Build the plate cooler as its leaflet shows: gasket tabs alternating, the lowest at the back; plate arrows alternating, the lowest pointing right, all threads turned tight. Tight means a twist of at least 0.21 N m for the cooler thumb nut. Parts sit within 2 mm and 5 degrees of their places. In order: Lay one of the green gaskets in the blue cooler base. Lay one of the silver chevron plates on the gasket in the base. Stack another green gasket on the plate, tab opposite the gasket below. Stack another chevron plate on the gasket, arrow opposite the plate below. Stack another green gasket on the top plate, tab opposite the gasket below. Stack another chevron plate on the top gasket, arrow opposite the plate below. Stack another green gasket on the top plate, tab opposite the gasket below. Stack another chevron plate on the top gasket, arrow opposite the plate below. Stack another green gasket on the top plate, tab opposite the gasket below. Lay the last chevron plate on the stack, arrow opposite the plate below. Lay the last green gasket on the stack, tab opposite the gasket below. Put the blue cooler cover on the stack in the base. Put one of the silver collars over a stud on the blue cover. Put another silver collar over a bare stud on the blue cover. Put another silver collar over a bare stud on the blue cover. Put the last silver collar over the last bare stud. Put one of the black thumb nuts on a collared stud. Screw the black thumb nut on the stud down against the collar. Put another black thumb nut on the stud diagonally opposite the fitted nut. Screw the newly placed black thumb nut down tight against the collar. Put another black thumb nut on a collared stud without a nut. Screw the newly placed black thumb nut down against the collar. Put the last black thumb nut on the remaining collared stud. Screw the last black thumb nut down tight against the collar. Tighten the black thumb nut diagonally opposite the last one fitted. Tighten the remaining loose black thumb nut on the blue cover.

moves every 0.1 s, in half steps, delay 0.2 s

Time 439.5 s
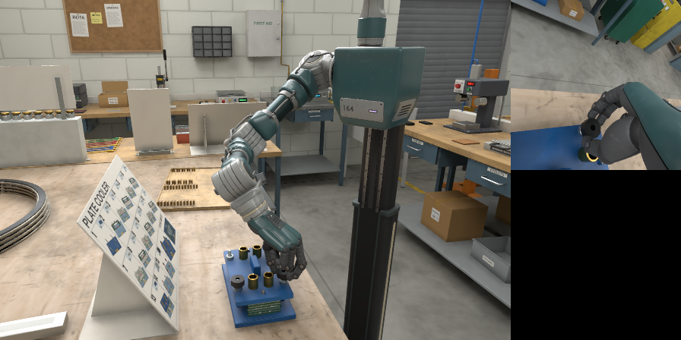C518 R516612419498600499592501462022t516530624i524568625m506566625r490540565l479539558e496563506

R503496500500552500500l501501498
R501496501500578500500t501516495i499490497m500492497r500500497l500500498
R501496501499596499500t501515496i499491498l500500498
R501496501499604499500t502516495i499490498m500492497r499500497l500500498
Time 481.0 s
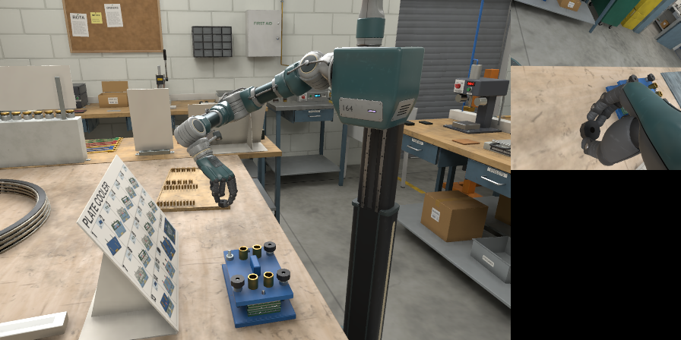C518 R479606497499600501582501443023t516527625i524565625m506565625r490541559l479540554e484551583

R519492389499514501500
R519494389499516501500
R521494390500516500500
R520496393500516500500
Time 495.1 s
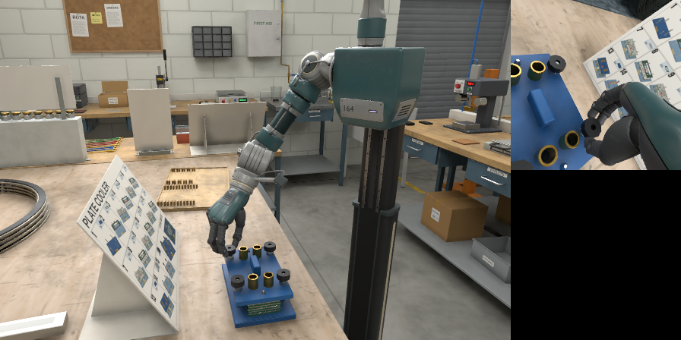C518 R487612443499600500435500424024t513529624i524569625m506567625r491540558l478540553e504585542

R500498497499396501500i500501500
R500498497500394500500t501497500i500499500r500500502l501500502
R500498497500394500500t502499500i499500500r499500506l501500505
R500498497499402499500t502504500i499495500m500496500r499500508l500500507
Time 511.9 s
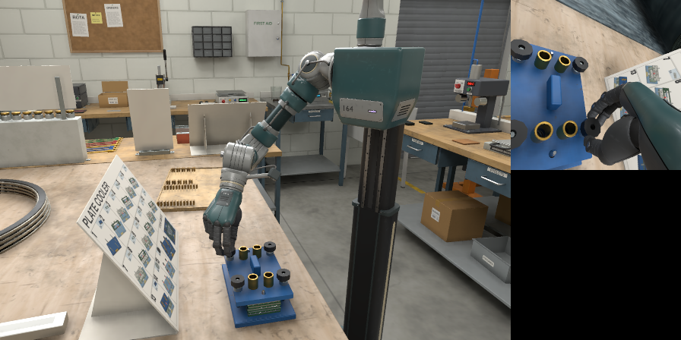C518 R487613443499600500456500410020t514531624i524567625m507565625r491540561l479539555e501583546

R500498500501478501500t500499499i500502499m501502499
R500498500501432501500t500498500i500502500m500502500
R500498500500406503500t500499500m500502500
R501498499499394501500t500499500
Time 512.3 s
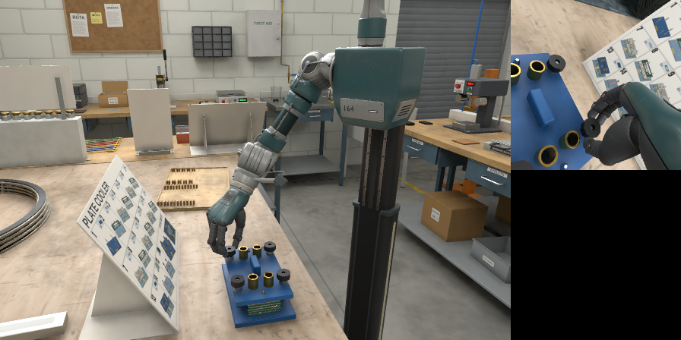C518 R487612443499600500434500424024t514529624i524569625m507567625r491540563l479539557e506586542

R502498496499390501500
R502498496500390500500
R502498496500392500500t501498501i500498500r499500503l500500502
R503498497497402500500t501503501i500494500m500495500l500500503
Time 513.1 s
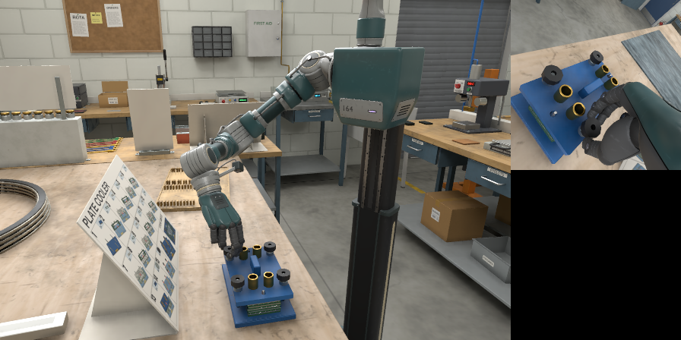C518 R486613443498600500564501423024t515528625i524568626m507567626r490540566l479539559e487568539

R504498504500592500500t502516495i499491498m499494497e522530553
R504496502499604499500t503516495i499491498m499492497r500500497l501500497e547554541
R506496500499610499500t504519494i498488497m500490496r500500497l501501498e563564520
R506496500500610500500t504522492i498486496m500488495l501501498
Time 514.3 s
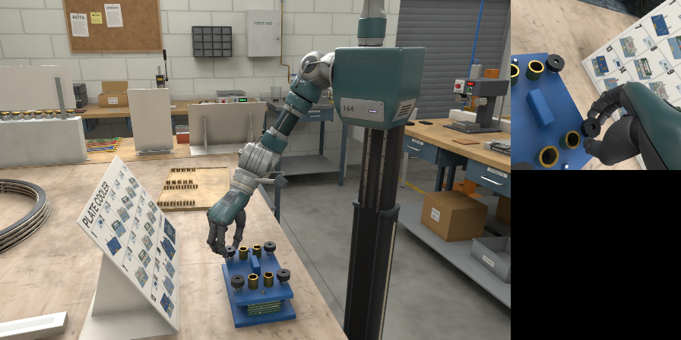C518 R487613443499600500433500426025t513529624i524569626m506568625r490540562l479540556e508587541

R500498497499392501500
R502498496500390500500i500499500r500500501e445448488
R503498497500390500500t501499500r500500501l501500501
R504498496499398499500t501504500i499493499m500495500r500500503l501500503
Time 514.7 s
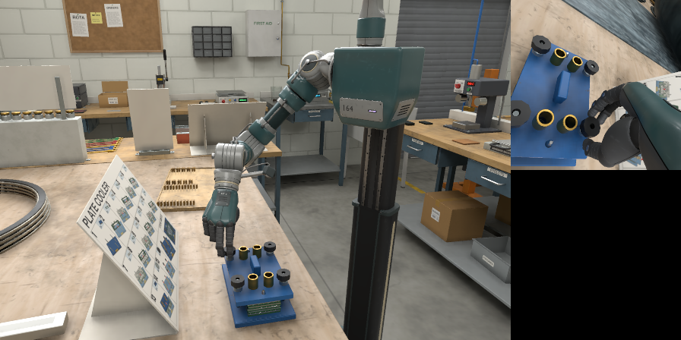C518 R486613444498600501495501400029t514526624i524571626m506569625r490540563l478539557e495577547

R504498496497414500500
R504498499499450499500i499498499m500498500l500500502
R503498503499506499500t501503499i499498499m500499499
R504498504500554500500t501513497i499493499m500495498r500501498l500500498
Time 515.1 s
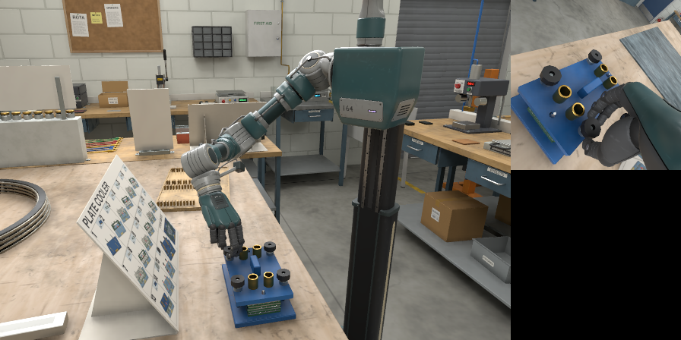C518 R486613443498600500562501421025t515527624i524568626m506566625r490540566l479539559e488570538

R504498504500586500500t502521493i499488497m500490496r500500497
R503496503501602499500t503522492i498486496m500488495r500500497l501500497
R504496502499608499500t503522493i498485496m500486495r500500497l501501497e541544530
R503496500499610499500r500500497
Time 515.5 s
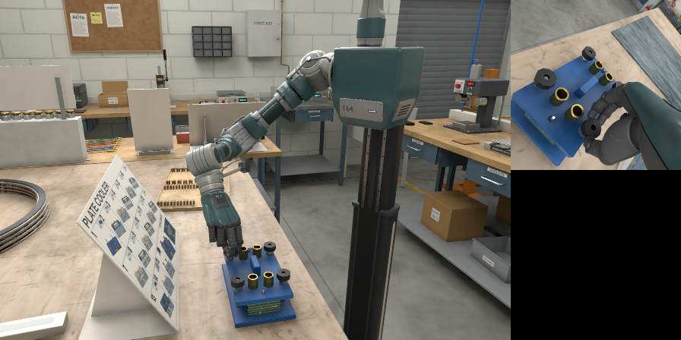C518 R486613443498600501539501408022t514531624i524568626m506566625r490540564l479539558e489572544

R504496502500610500500m499487495r500500497l500500498
R504496502500602500500t502513496i498491498m499492497r500500499l500500499
R504496502500588500500t501502499i499499499m500499499r500500501l500500501
R501496501500566500500t500499500i500501500m501501500
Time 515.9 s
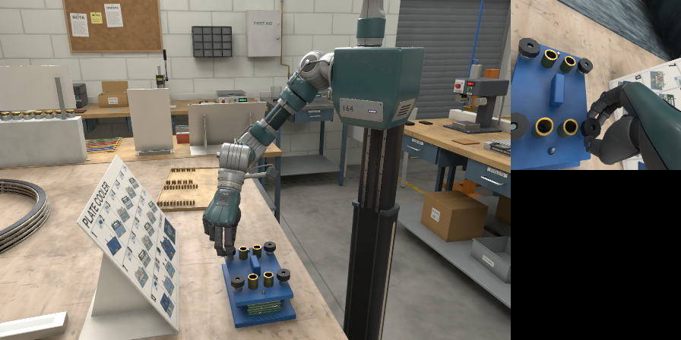C518 R487613443500600501464501407020t514531624i525567626m506565625r490540561l479540555e499582546

R501496501501536501500t500499500i500501500m501502500
Rt500498500i500502500m500502500r500500501
Rt500498500i500502500m500503500
Rm500502500
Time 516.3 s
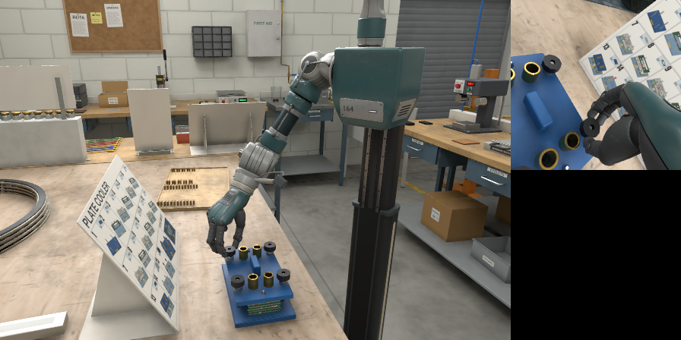C518 R487612443500600500425500433024t514529624i525569626m507567625r490540562l479540556e508588540

R504500499t501497500i499500500r500500501l500500501
Rt501497500i499499500r500500502l500500502
R504500499
R504500499r500500502l500500502
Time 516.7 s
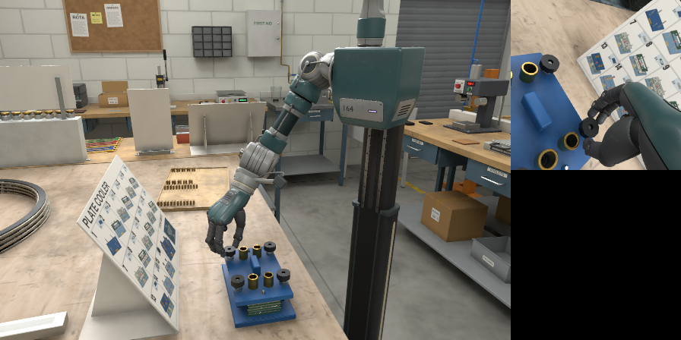C518 R487612443499600500425500434028t514527624i524571626m507569625r490540563l479540556e508588539

Rr500500502
hold
Rl500499501
hold
R501500499499480501500
R501500499499452501500
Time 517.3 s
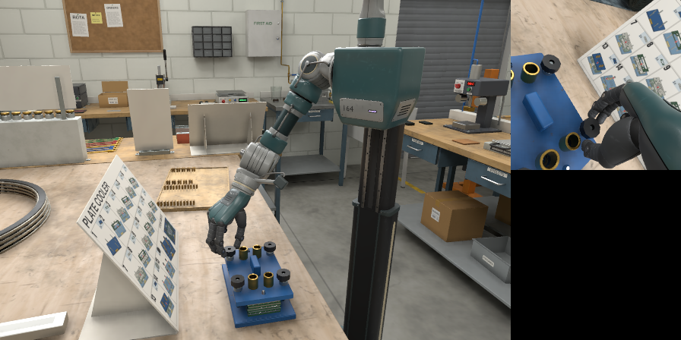C518 R487612443499600501425500434030t514525624i524570626m507569625r490540566l478540559e509588539

R500500500500424503500
R500498500501404501500
R499498499500394500500
R500496497497392500500
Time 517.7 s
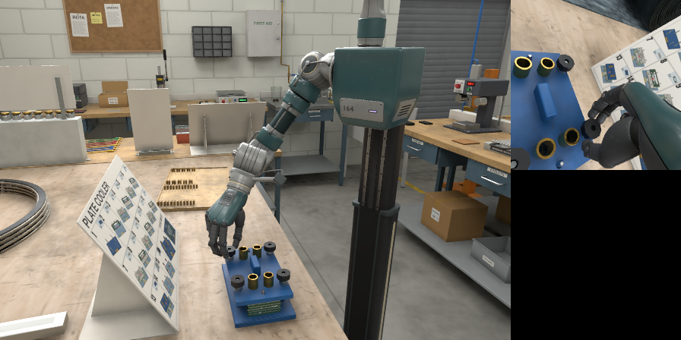C518 R487613443498600501448500414030t514525624i524570626m507569625r490540566l478539560e503584544

R500498497497392500500
R501498499499394501500i500498500m500499500
R501498499500404500500t501504501i500494500m500495500
R504498499500420500500
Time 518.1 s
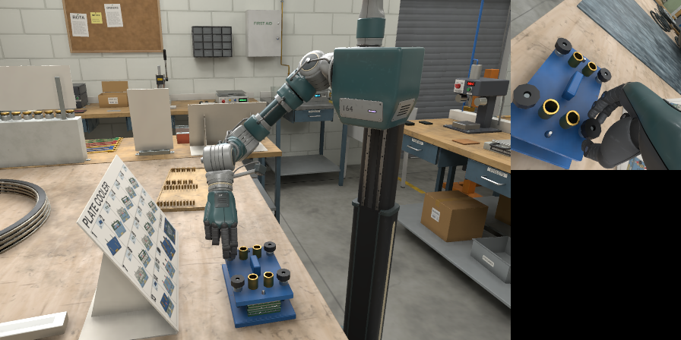C518 R487614443498600501522501402030t514525624i524570626m507570625r490540566l478539560e490573546

R504498499499466499500t500504500i500499499m500495500
R503498503499522499500t500503499i500496499m500499500
R503498506500568500500t500511496i499493498m499496498r500501498l501500498
R504496504500594500500t502518494i499489497m499493496r500500497e522530553
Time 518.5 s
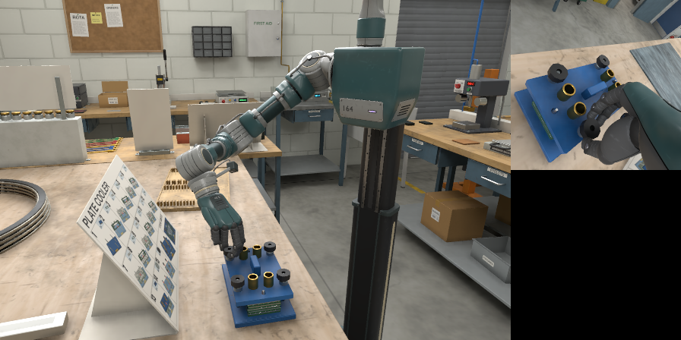C518 R486614442499600500565501424023t515527625i524567626m507564625r490540566l478539560e487568539

R504498502499606499500t504521493i498487496m499489495l501501497e548556537
R504498502499610499500t505521493i498486496m500488495r500500497e566566518
R506496500499612499500r500500497l501500497
R506496500500610500500i498486496l500500498
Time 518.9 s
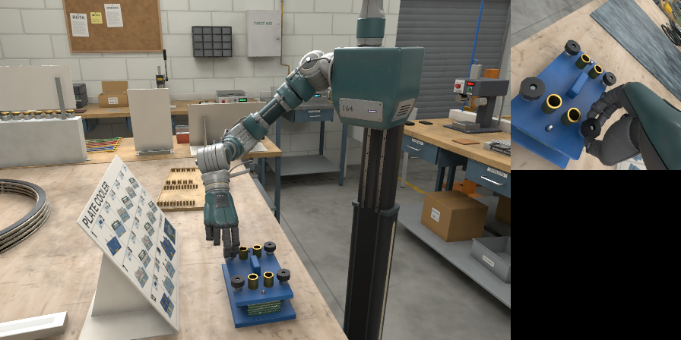C518 R487614443499600500505500400020t514530623i524566625m506564625r491540563l479539557e495578547

R506496500500600500500t502510497i499493498m499495498r500500499l500500499
R506498500500584500500t499500500i500501500m499500500r500500502l500500501
R504496499500540500500t500499500m500501500r500500502
R503496500501484501500t500499500i500502500m500502500
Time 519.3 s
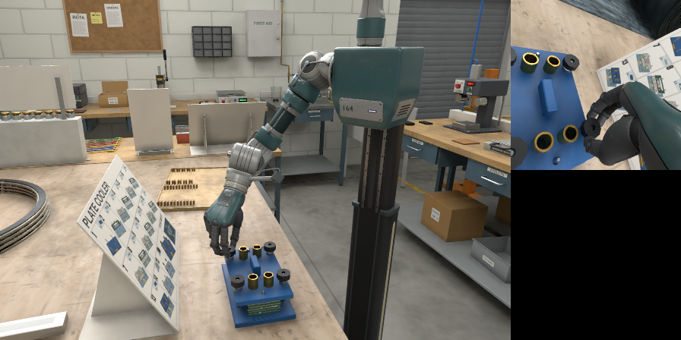C518 R487613443499600500443500418020t514530624i525566625m506564625r491540561l479540555e506586543

R500498500500438503500t501498500i500502500m500502500l500500501
R500498500500410503500i500502500
R499498499501396501500
R500498497500390500500
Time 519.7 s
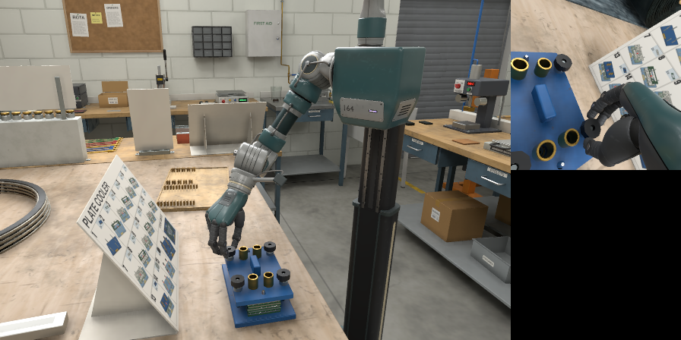C518 R487613443499600500445500417025t513528624i525569626m506567625r491540563l479539556e505586543

R502498496497390500500
R503498497497392500500t501498500m500501500r500500501l500500501
R501498499499400501500t502503501i499494500m501496500r499500503l500500503
R503498497500414500500
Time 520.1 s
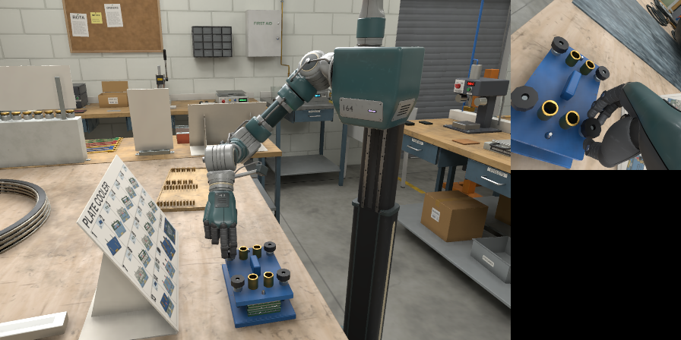C518 R486614443498600501517501401027t513527624i525570626m506568625r491540563l479539557e492574546

Ri499498499m501500500
R504498502499512499500t501505498i499496498m500499499
R504498504500562500500t501515495i499493498m499495498r500501498l500500498e513524543
R504498504500590500500t502522492i499488497m499490496r500500497l501500497
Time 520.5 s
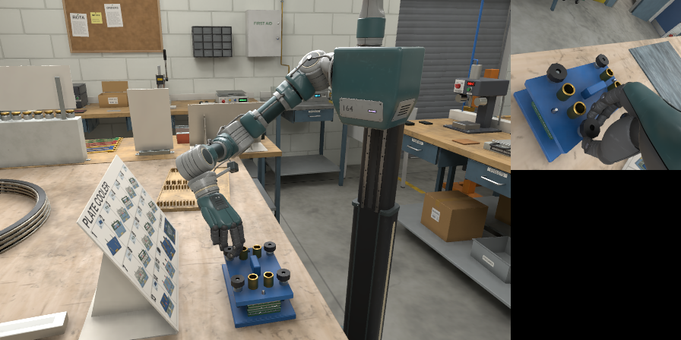C518 R486614442499600500567501426024t515527625i524567626m507565625r490540566l479539559e487568537

R504496502500604497500t503522492i498487496m499489495
R506496500499610499500t504522493i498485496m500488496r500500497l501501497e543542528
R506496500499610499500r500500497
R507496499500610500500t504522492l500500498
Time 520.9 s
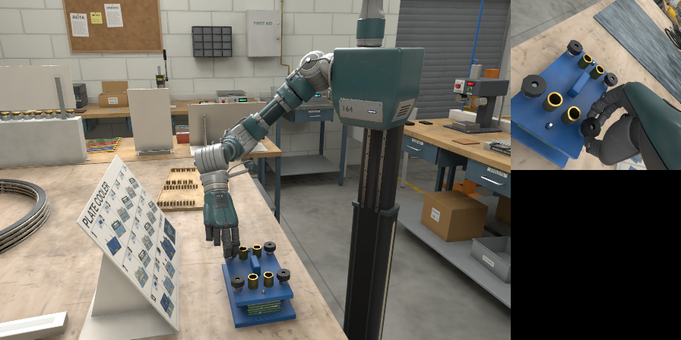C518 R486614443499600501518501402020t513531623i524567625m506565624r490540563l479539557e491574546

R507496499500602500500t502513496i499492498m499494498r500500499
R507498499500588500500t500501500i499500500m499500500r500500501l500500501
R506496500499552501500t500499500i500501500m500501500r500500502
R503496500500496503500t501499500i500502500m500502500
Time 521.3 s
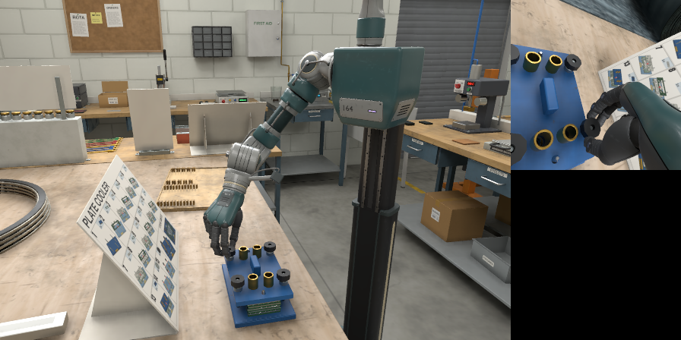C518 R487613443499600501446500416020t513530624i524566625m507565625r490540560l479540555e503584544

R501498499501444501500t501499499i500502499m500502499
R499498499501412501500t501498499i500502499
R499498499500398500500i500502500
R500498497499392501500t501498500i500500501r500500501l500499501
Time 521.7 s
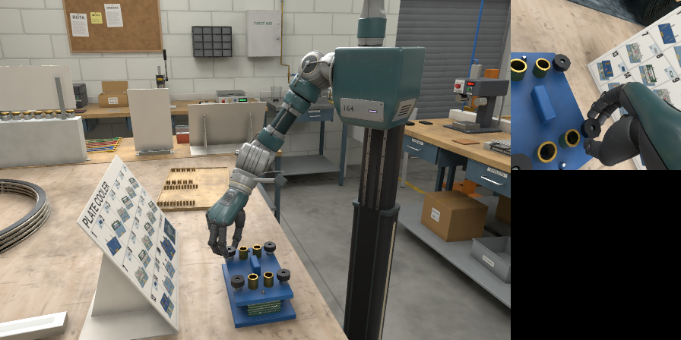C518 R487613443499600501442500418025t513528624i524569625m506567625r490540562l478540556e504585543

R500498497499390501500t501498501
R500498497499392501500i500499500r500500501e459456468
R501498499500398500500t501502501i500495500m500497501r500500503l501500503
R506498497499412499500t501504501i500494500
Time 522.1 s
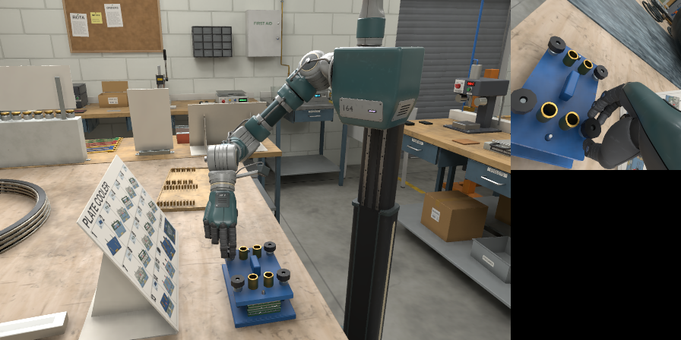C518 R486614443498600501523502403029t514525624i524570626m506568624r490540563l478539557e489571545

R504498499499444499500i499498500m500496501
R503498500500500500500t501503500i499496499m500500499
R503498503500552500500t501513496i499493498m500496498r500501498l500500498
R503498503500586500500t501519494i499490497m500493497r500500497
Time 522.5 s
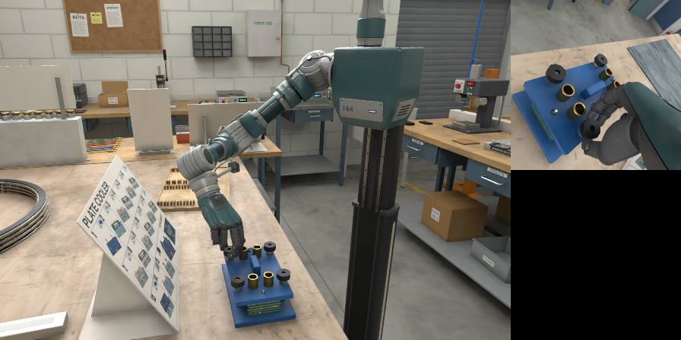C518 R486613443499600500567501426025t515526625i524567626m506566626r490540566l479539559e487568537

R504498502499600499500i498490497r500500497l501500497e534540548
R504498502499608499500t503518494i498488496m500491496r500500497e556560527
R504498502499610499500r500500497l501500498
R506498500500610500500r500500497l500500498
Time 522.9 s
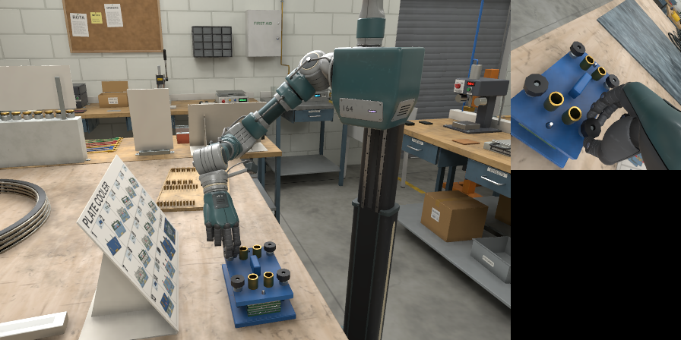C518 R487614443499600501522501403021t514530624i525567626m506566625r490540563l479539557e490573546

R506496500500606500500t502512496i498492498m500494498r500500499
R504496502500592500500t501503500i499498500m500499500r500500501l500500501
R503496500501562501500t500499500i500501500m500501500
R503498500501506501500t500499500i500502500m500501500
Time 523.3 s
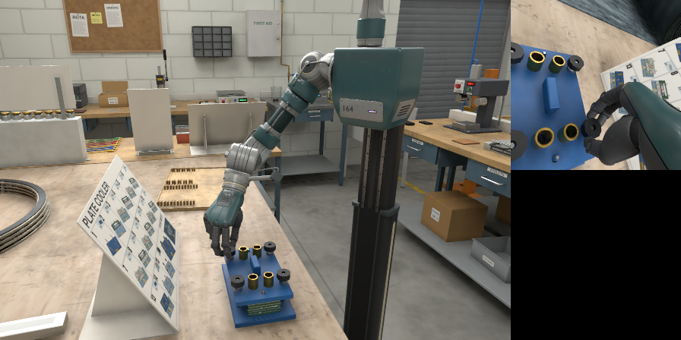C518 R487613443499600500448500415021t513530624i525566625m506565624r490540560l479539555e504585544

R501498499501454501500t500499500i500502500m500502500
R500498500501418501500t500498500i500503500m500502500
R500498500500400503500m500502500
R500498497499392501500t500498500m500501500
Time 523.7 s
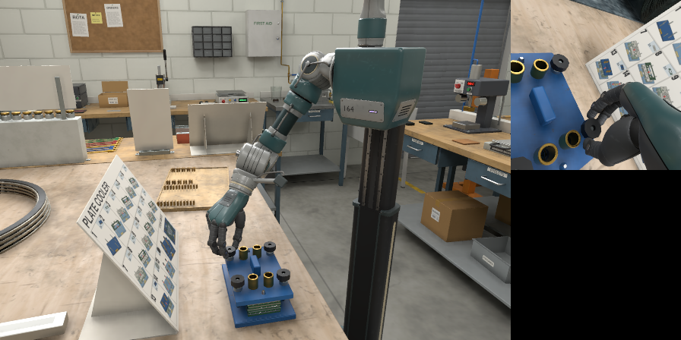C518 R487613443499600500439500421026t513527624i525569626m506568625r490540562l479540556e506586542

R500498497500390500500t501498500i499500500r500500502l500500502
R500498497500392500500i499499500e454452474
R503498497497396500500t502504500i499495499m500497500r500500504l500500503
R506498497497410500500i500494499m500496500
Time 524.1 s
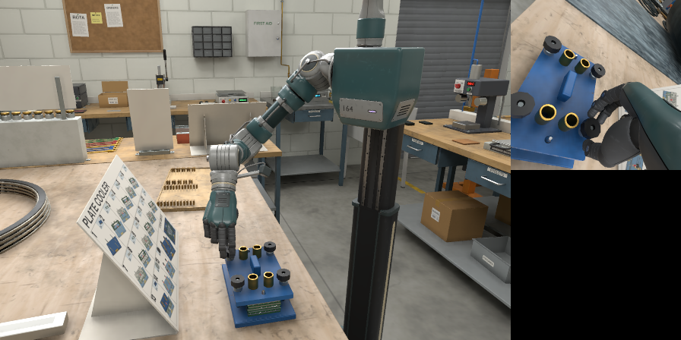C518 R487614443498600501508502400030t513525624i525571626m506569625r490540562l479539556e492575546

R504498499500428500500i500494500m500496500
R503498500500460500500t501500500i499500500m500501500
Rt500509498i499495499m500497499r500501498l500500499
R503500503500498500500t501520494i499491497m500493497r500500497l500500497
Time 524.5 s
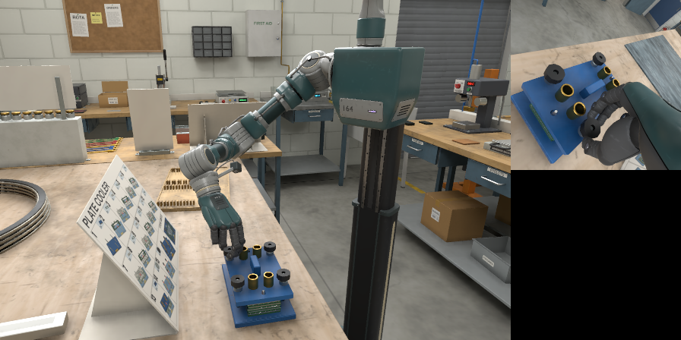C518 R486614443498600500566501425024t515528624i524568626m506566625r490540566l479539559e488569537

Rt501524491i499488496m500490496l501500497
Rt502522492i498487496r500500497
R503498500500506500500t502518494i498488497m500492497r500500497l501501498
R503498500500530500500m499491497l500500498
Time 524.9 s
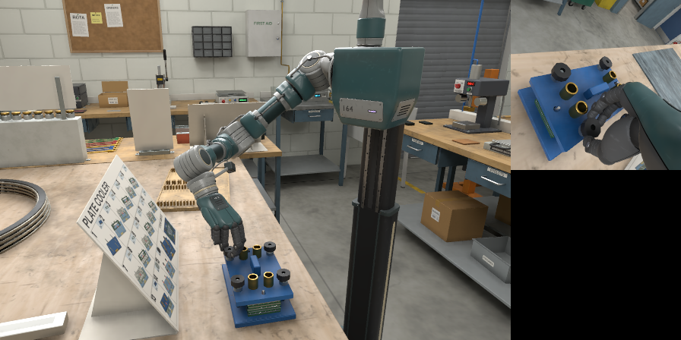C518 R486614443499600500571501430020t515531624i524567625m506565624r491540563l479539557e488569536

R503498500500556500500r500500497l500500498
R503498500500582500500i499489497m500492498l500500498
R503498500500598500500t503517495m500493498r500500497l500501498
R504498502499606499500t503516495i499490497m500494498r499501498l500501498e536540535
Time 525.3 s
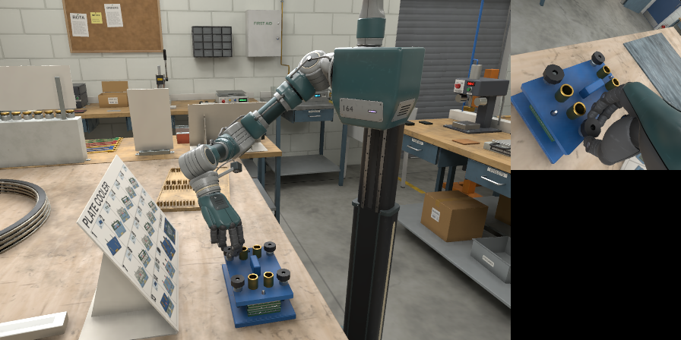C518 R486614443499600500556501417020t514531624i524567625m506564624r491540560l479540555e488570540

R504498502499608499500t503518494i498489497m500493497r499501498l500501498
R506498500499608499500t503519494m500492497
R506498500500606500500t503515496i498491498m500494498r500501499
R506498500501592499500t501505499i500497500m500498500r500500501
